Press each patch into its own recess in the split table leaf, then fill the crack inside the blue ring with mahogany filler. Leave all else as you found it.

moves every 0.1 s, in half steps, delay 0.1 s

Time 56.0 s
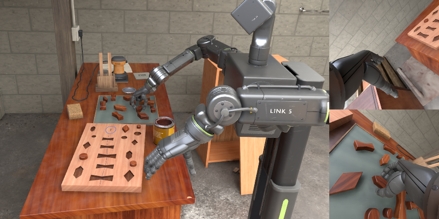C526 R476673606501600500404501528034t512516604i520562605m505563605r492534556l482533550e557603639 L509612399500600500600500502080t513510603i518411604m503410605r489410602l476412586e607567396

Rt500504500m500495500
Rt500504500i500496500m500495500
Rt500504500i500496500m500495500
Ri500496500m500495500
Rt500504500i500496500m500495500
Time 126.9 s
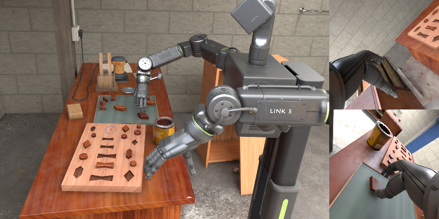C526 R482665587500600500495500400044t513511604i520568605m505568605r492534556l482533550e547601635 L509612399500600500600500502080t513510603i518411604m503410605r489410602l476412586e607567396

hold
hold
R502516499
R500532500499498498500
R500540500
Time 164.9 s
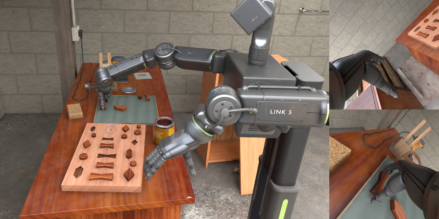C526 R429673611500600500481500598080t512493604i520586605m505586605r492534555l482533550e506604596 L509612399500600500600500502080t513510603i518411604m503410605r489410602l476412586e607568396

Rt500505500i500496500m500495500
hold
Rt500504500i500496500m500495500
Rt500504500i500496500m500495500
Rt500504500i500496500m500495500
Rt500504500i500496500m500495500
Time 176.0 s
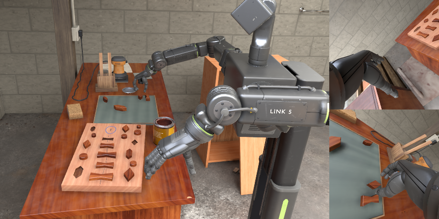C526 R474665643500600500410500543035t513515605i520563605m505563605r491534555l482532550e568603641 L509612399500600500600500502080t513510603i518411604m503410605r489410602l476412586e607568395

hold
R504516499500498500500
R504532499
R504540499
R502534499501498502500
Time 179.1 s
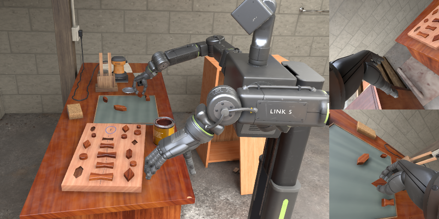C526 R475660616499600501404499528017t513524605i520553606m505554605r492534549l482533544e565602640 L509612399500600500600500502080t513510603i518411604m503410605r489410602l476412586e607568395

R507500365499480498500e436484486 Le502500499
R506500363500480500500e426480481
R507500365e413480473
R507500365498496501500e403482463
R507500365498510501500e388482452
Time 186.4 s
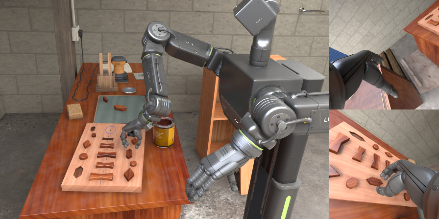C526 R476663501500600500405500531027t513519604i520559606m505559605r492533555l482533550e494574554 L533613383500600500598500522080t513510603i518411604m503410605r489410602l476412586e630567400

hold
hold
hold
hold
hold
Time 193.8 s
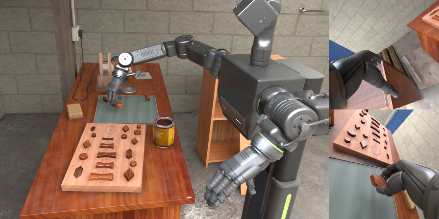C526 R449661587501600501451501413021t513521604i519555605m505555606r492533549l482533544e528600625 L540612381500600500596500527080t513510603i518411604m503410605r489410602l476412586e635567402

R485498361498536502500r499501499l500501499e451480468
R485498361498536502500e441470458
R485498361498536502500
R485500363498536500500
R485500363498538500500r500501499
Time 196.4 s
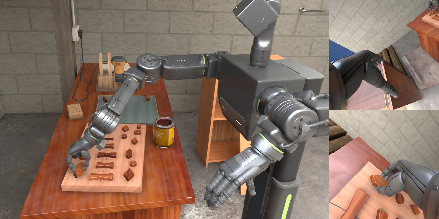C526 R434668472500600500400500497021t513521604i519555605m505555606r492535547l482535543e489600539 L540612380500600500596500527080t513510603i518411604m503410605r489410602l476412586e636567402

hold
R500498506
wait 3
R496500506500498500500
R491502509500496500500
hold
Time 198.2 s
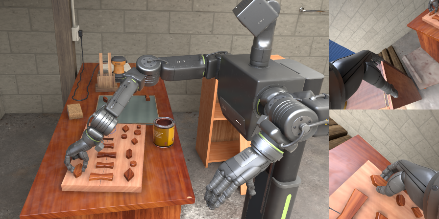C526 R433670473500600500400500495021t513521604i520555605m505555606r492535547l482535543e489602540 L540612380500600500596500527080t513510603i518411604m503410605r489410602l476412586e636567402

R502506502
R502508504
R500506504
R502502504
R502498504t500511497i500495499m499493497r500501500
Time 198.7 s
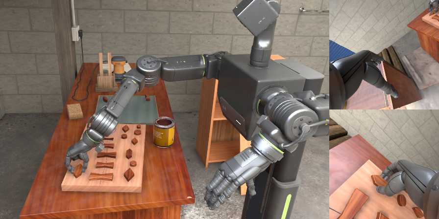C526 R433671473500600500400500495021t513521604i520555605m505555605r492535547l482535543e489603539 L540612380500600500596500527080t513510603i518411604m503410605r489410602l476412586e636567402

Rt500504499i500498499m500498499
Rt500499500i500501500m500501500r500499500
Rt500499500r500499500
Rt500498500i500502500m500502500
Rt500498500i500503500m500502500
Rt500497500i500504500m500504500
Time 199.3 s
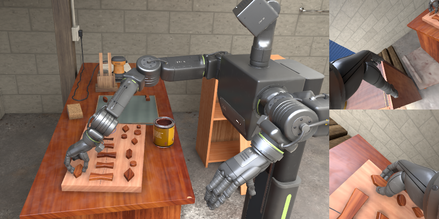C526 R433671473500600500400500495025t513519604i520557605m505557606r492535547l482535543e489602540 L540612380500600500596500527080t513510603i518411604m503410605r489410602l476412586e636567402

R500498502t500498500i500502500
hold
hold
R502494502i500501500m500502500r500500502l500499501
R502472504
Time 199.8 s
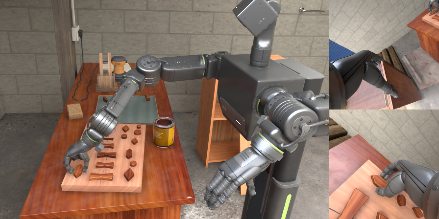C526 R433671473500600500400500495031t513517604i520560605m505561606r492535547l482535543e489603540 L540612380500600500596500527080t513510603i518411604m503410605r489410602l476412586e636567402

R501448514498498500500t500501500m500501500r500499504l500499504
R502442548498496500500m500499500
R501456590500492500500e489456595
R499476622500490500500r500500502e493462621
R499492637500490498500l500500501
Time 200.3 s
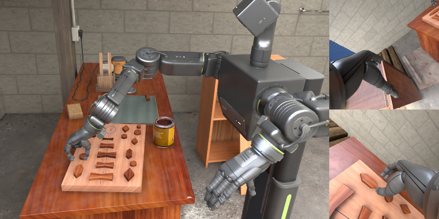C526 R433662485499600500400499492031t513518604i520561605m505561606r492533552l482533547e487595554 L540612380500600500596500527080t513510603i518411604m503410605r489410602l476412586e636567402

R499500641500490498500r500500502l500500501
R499504641500488498500r500500502l500500501
R499504639500488500500l500500501e525492620
R499504641502488498500r500500502l500500501
R501504640502490498500l500500501
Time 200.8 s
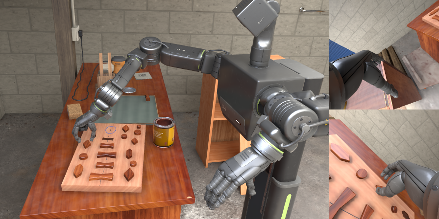C526 R432662515499600499401499483031t513518604i520561605m505561606r492533555l482533548e491593581 L540612380500600500596500527080t513510603i518411604m503410605r489410602l476412586e636567402

R499504641500490498500l501499502
R499504639500490500500
R499504639500488500500e555504592
R501504638500488500500e556500582
R501502638500488500500e558506576
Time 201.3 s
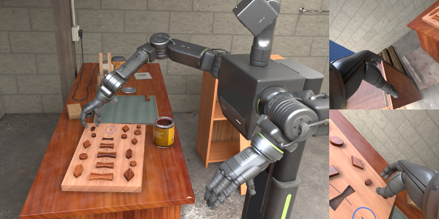C526 R431663542500600500403500476031t513518604i520561605m505561606r492533556l482532550e500594600 L540612380500600500596500527080t513510603i518411604m503410605r489410602l476412586e636567402

R501502638500490500500e560510570
R499502639502490500500
R499504639502490500500
R499504637502488500500
R499504637500488500500
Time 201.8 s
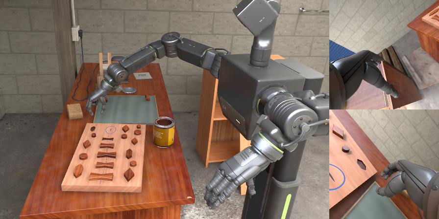C526 R431664571500600500405500468031t513518604i520561605m505561606r492533556l482532550e513596615 L540612381500600500596500527080t513510603i518411604m503410605r489410602l476412586e636567402

R499504637500488500500
R499502637500490500500
R501504636502490500500
R501504636502488500500
R501502636502488500500
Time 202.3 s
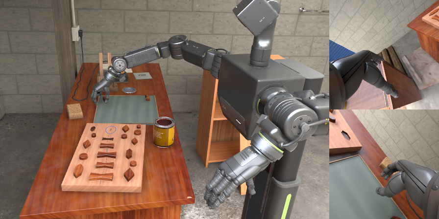C526 R430665604501600499409500459031t513518604i520561605m505561606r492533556l482532550e522601622 L540612381500600500596500527080t513510603i518411604m503410605r489410602l476412586e635567402

R500502628500488502500
R499502618500490502500e475512482
R499502594500492502500
R500500572502494500500
R501500542
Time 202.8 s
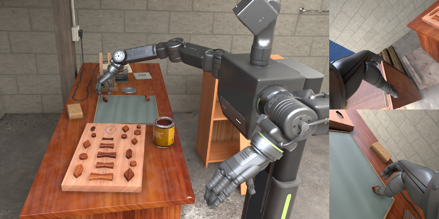C526 R430666627500600499412499453031t513518604i520561605m505561606r492533556l482532550e518603619 L540612381500600500596500527080t513510603i518411604m503410605r489410602l476412586e635567402

hold
hold
hold
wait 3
R502496496
hold
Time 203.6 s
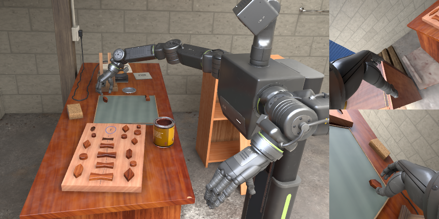C526 R430666630500600500412500452031t513518604i520561605m505561606r492533556l482532550e516605617 L540612381500600500596500527080t513510603i518411604m503410605r489410602l476412586e635567402

hold
hold
hold
R500516498500500502500
R498532498
R498540498
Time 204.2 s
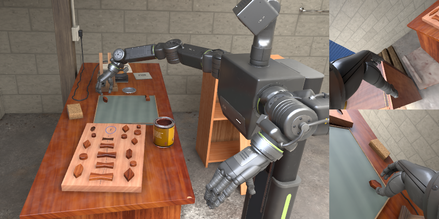C526 R430666630500600500412500452031t513518604i520561605m505561606r492533556l482532550e516605617 L540612381500600500596500527080t513510603i518411604m503410605r489410602l476412586e635567402

R500534500
R502524500502498500500
R504514500
hold
hold
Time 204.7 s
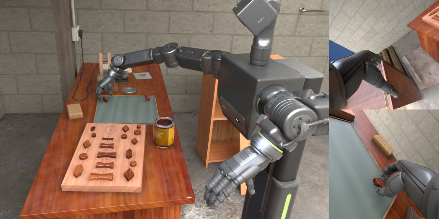C526 R429673630500600500413500451031t513518604i520561605m505561606r492533556l482532550e513609615 L540612381500600500596500527080t513510603i518411604m503410605r489410602l476412586e635567402

R502498500
Rt500504500i500496500m500494499
hold
Rt500504500i500496500m500495500
Rt500504500i500496500m500496500
Ri500496500m500496500
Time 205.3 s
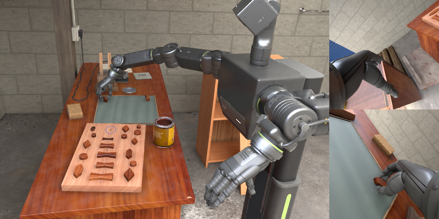C526 R429673630500600500413500451022t513521604i520557605m505555605r492533556l482532550e513609615 L540612381500600500596500527080t513510603i518411604m503410605r489410602l476412586e635567402

Rt500504500i500496500m500495500
Rt500504500i500496500m500495500
Rt500499500i500496500m500501500
Rt500501500i500499500m500499500
Rt500508498i499498499m500496498r500500499l500501499
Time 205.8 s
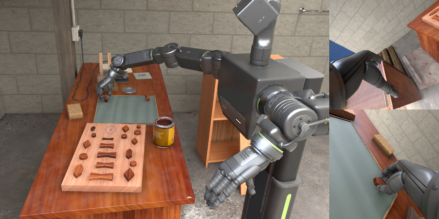C526 R429673630500600500413500451016t513523605i520552605m505552606r492533556l482532550e513609615 L540612381500600500596500527080t513510603i518411604m503410605r489410602l476412586e635567402

Rt501514496i499496498m500493497r500500497l500500498
Rt501517495i499494498m499492497
R502488500t501515495l501500498
R502468500m499492497r500500498l501500498
R503444488500504500500i499493498r500500498
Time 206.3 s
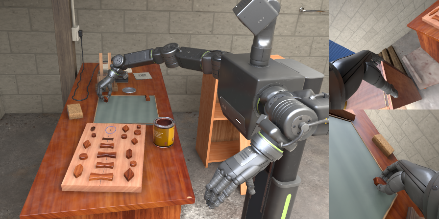C526 R429673630500600500413500451013t513526604i520552605m505551605r492533553l482533548e513609615 L540612381500600500596500527080t513510603i518411604m503410605r489410602l476412586e635567402

R503426464500508500500t501514496r500500498l500500498
R505432431500512500500
R506456399498516502500r500500498l500500498
R505480379498520502500
R506494367498522500500
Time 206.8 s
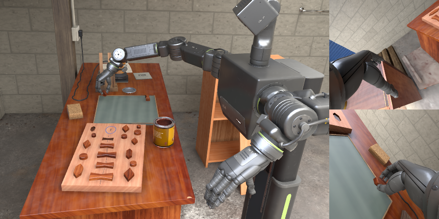C526 R430661620500600501410500457013t513525604i520552605m505551606r492533550l482533545e521601621 L540612381500600500596500527080t513510603i518411604m503410605r489410602l476412586e635567402

R506498365498522500500r500501498l500501499
R506500365498522500500
R506500367498524500500
R506498367498524500500e466486475
R506498367498524500500r499501499l500501499e457482467
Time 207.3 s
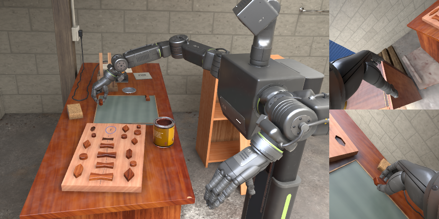C526 R430661592500600501404500473013t513525604i520552605m505551606r492534548l482534544e521599621 L540612381500600500596500527080t513510603i518411604m503410605r489410602l476412586e635567402

R506498369498522500500e449480458
R506500369498522500500
R506500369498522500500
R505506379498522500500
R504520399498516500500
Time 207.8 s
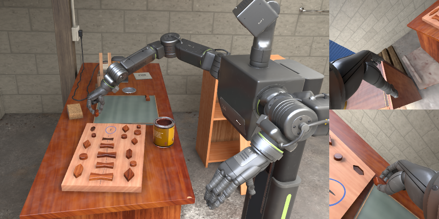C526 R431661563500600500401500490013t513525604i520552605m505551606r491535547l482535543e510596612 L540612380500600500596500527080t513510603i518411604m503410605r489410602l476412586e635568402

R504530427500510500500
R505536456
R504528478
hold
R502504500
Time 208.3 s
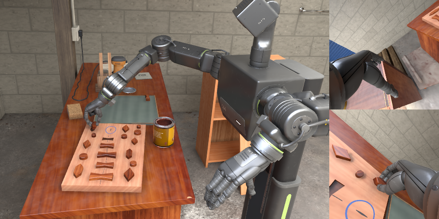C526 R432667547500600500400500497013t513525604i520552605m505551606r491535547l482535543e502598603 L540612380500600500596500527080t513510603i518411604m503410605r489410602l476412586e636568402

hold
hold
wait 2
R500500504
hold
Rt500514495r500501500
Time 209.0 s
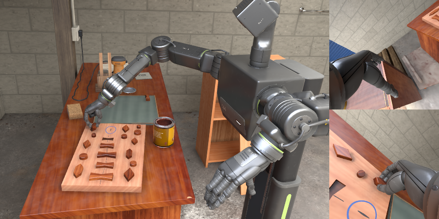C526 R431668548500600500400500497013t513525604i520552605m505551606r491535547l482535543e502598603 L540612380500600500596500527080t513510603i518411604m503410605r489410602l476412586e636568402

hold
hold
R496500504500494500500
R492500507500488502500
R492502507
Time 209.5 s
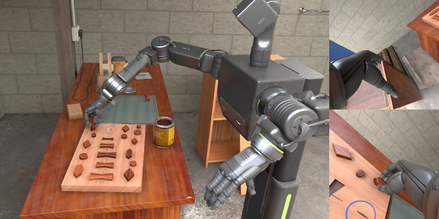C526 R431668548500600500400500494013t512525604i520552605m505551606r491536547l482535543e502598603 L540612380500600500596500527080t513510603i518411604m503410605r489410602l476412586e636568402

R496502504
R500504502
R502506502
R502506502
R502506502
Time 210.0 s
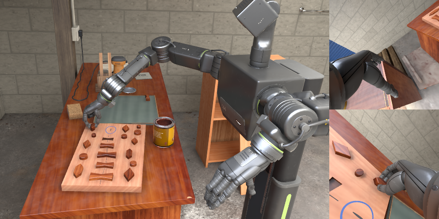C526 R430669548500600500400500492013t512526604i520552605m505551606r491536547l482535543e502599603 L540612380500600500596500527080t513510603i518411604m503410605r489410602l476412586e636568402

R502506502
hold
hold
R500502502
hold
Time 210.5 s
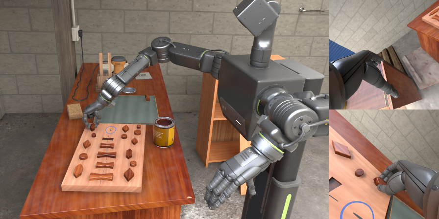C526 R430670548500600500400500492013t512526604i520552605m505551606r491536547l482535543e502599603 L540612380500600500596500527080t513510603i518411604m503410605r489410602l476412586e635568402

R500496502
R500496502
R500498502
R502500502
hold
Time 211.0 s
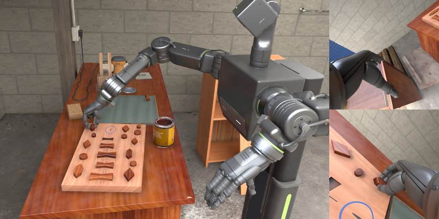C526 R430670549500600500400500492013t512526604i520552605m505551606r491536547l482535543e502599603 L540612380500600500596500527080t513510603i518411604m503410605r489410602l476412586e636568402

hold
R502500502
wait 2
R502504500
R502506500
R502508502e498496496
